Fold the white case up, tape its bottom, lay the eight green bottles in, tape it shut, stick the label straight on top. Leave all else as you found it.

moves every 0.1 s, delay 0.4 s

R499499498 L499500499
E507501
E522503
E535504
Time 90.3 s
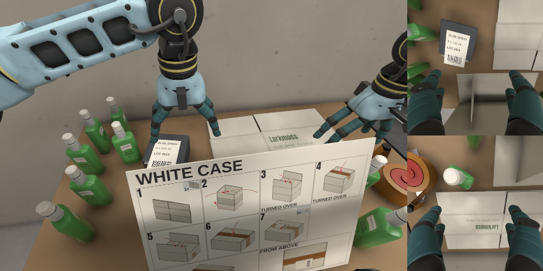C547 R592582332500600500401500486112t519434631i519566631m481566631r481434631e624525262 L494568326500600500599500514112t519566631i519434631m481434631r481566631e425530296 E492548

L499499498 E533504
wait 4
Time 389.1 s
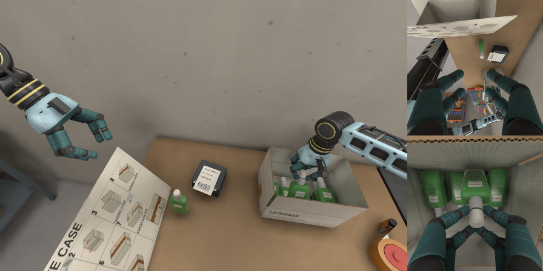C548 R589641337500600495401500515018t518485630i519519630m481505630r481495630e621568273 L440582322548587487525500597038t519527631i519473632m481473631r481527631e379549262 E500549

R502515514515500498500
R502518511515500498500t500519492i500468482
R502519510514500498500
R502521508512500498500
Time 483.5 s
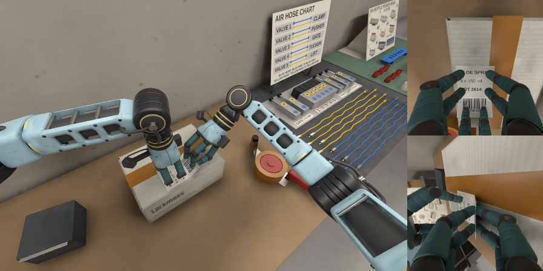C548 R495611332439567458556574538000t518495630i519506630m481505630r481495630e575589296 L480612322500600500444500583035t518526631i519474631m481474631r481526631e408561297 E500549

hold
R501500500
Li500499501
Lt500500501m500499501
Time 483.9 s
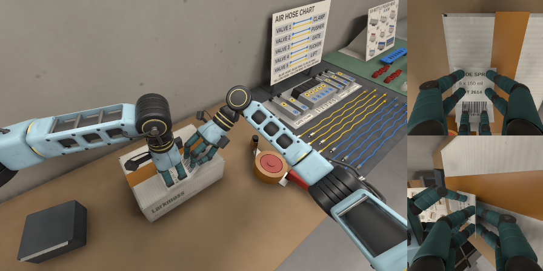C548 R495611333439567458556574538000t519495630i519506630m481505630r481495630e575589297 L480613322501600500444500583035t518526631i519475631m481474631r481526631e408562298 E500549

hold
R501500500
Li500498501
Rt500518490i500472479m500472479
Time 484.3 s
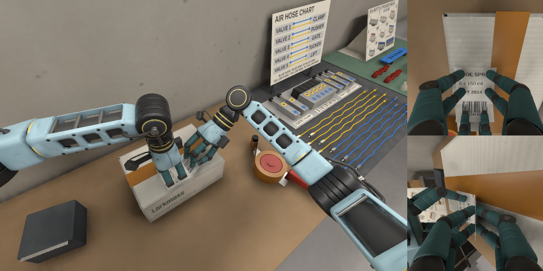C548 R494612333439567458556574538000t519495630i519506630m481505630r481495630e575589297 L480613323501600500444500583035t518526631i519475631m481475631r481526631e407562298 E500549

Rt500516490i500472478r500525483 Lm500498501
Rt500515491i500474480m500474481r500523484
Rt500506496i500488492m500488492r500510493
Rt500497500i500503500m500503500r500497500
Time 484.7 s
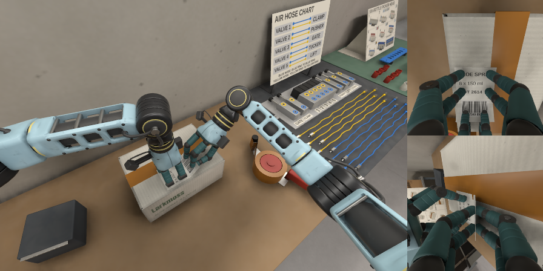C548 R494612333439567458556574538000t519495630i519506630m481505630r481495630e575589297 L480613323500600500444500583035t518526631i519475631m481475631r481526631e408562298 E500549

Rt500495501i500506501m500506501r500495501
Rt500493501i500507501m500508501r500493501 Li500497501
Rt500487501i500513501m500515501r500486501
Rt500488501i500512501m500517501r500487501 Lt501501500m500497501
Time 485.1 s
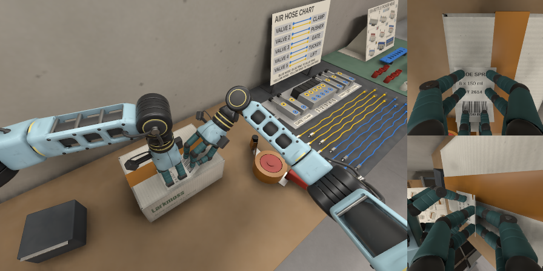C548 R494612333439567458556574538000t519494630i519506629m481505629r481494629e575589297 L480613323500600500444500583035t518526631i519475631m481475631r481526631e408562298 E500549

Rm500514501
Ri500507501m500513501 Li500497502m500497502
Ri500507501m500513501 Lr500499501
Rm500513502 Li500496502
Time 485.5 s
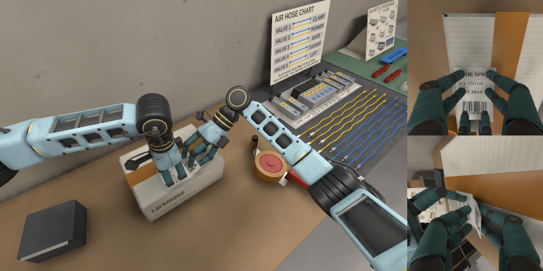C548 R494611333439567458556574538019t519481631i519516630m481516630r481482631e575589297 L480613323500600500444500583035t519526631i519475631m481475631r481526631e408562298 E500549

Ri500507502 Lt500500501
Ri500507502m500513503r500501500 Lm500496501
Ri500508502 Lr500499500
Rt500501500m500513503 Lt499500500
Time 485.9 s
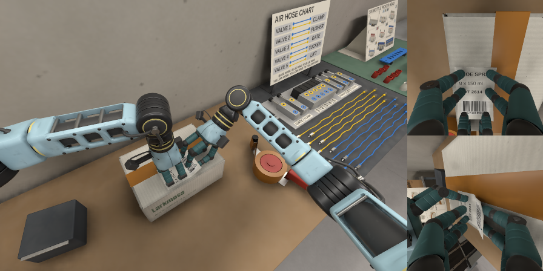C548 R494611333439567458556574538024t519478631i519518630m481519629r481478631e575589297 L480613323501600500444500583035t519526631i519475631m481475631r481526631e408562298 E500549

Ri500508502m500513503
Rm500514503 Li500495501m500496501
R505498502i500508502 Lt499501500
R510491505i500509502m500515503
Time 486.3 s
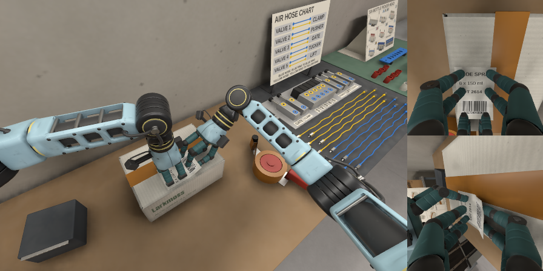C548 R494611333439567458556574538025t519478631i519519630m481519630r481478631e575589297 L480613323501600500444500583035t519526631i519475631m481475631r481526632e408562298 E500549

R517482510
R526474515
R536462522501500500500i500497500 L501505499
R543450526i500494499m500503498 L500499498t501501500
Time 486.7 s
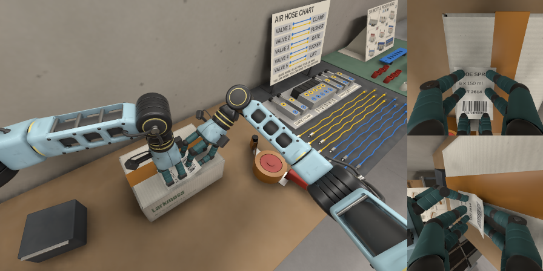C548 R495610333439567458556574537028t519479631i519523631m481523632r481479631e575589298 L480613323501600500444501583035t518526631i519474631m481474631r481526631e408562298 E500549

R543437528i500492498m500492498e514458518 L500492498i500499500m500498500r500501500
R538432524m500489498e516447519 L501485499i500500501
R528441517m500490498e512452516 L506480503i500502499m500501500
R517464508m500494499e506470509 L514481507i500503499m500502500
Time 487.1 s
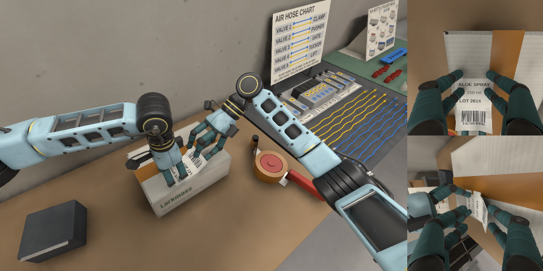C548 R504599339438567459555574537030t519479631i519525632m481533633r481479631e578583299 L480613323501600500444501583039t518526631i519472632m481473631r481525631e407562297 E500549

R507486502 L521488512m500503499
L525495516
L523504515
L518511511
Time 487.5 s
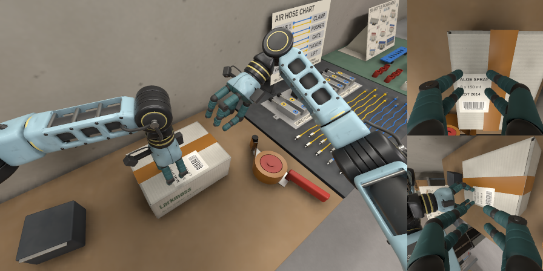C548 R514579345439567459556574538026t519479631i519521631m481523631r481479631e583568304 L482608323500600500444500583038t519526631i519472631m481472632r481526631e410560299 E500549

L511516505
L505519501
L501518500
L499515499
